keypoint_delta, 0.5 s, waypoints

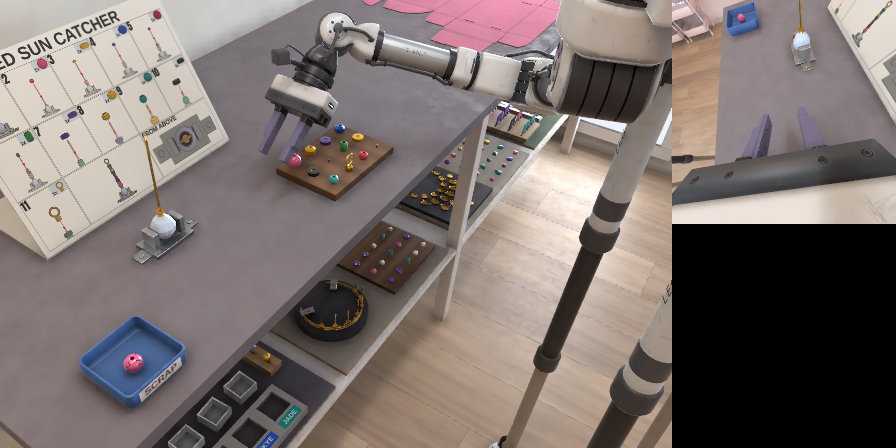R -87 604 893, -43 67 -61, -81 1 59, 37. Camera 696, 2 65 76, 100 -3 0

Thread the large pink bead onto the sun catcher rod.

R527527566500500501500500501
